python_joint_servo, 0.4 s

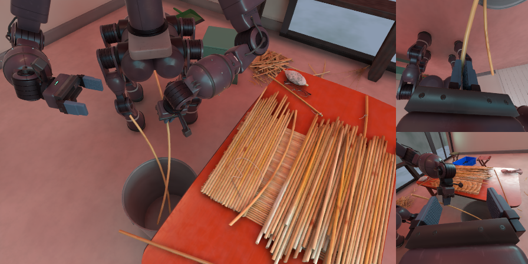R joints 33 36 2 115 -74 53 -75, 616 -173 313, 32 94 -10, 95 -31 5, 94. L joints 67 34 -47 96 -119 87 71, 561 31 123, -34 -25 -91, 24 -96 17, 8. Torso joints 47. Camera 1142 34 767, -60 12 -79, 18 98 1
right.servo_j([0.571, 0.623, 0.034, 2.003, -1.295, 0.930, -1.304])
right.gripper.move(0.094)
left.servo_j([1.161, 0.602, -0.826, 1.677, -2.077, 1.513, 1.243])
left.gripper.move(0.008)
torso.move(0.047)

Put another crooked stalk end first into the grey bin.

right.servo_j([0.570, 0.622, 0.034, 2.002, -1.294, 0.930, -1.305])
left.servo_j([1.277, 0.404, -0.852, 1.205, -2.060, 1.451, 1.181])
left.gripper.move(0.000)
